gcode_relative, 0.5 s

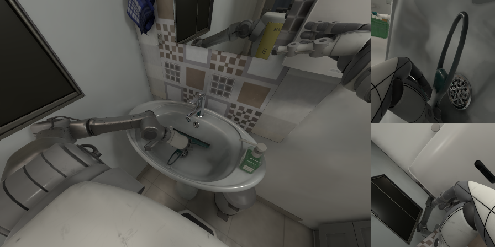R 506 -1 1315, 38 92 -9, 92 -37 9, 104, tips 9 -10 133, 25 112 135, 7 113 135, -11 113 131. L 436 229 819, 58 3 -81, -3 100 1, 9, tips 16 -31 122, 18 -67 123, 7 -47 75, -11 -44 68. Camera 122 42 1388, 58 34 -74, 51 -86 0

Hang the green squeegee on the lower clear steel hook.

T2 G91 G1 X-3.1 Y0.2 Z25.4 A0.0 B0.0 C0.0 S0.0
T2 M100 (middle) 0.1 -0.1 -5.6
T2 M100 (ring) 0.0 -1.1 -4.5
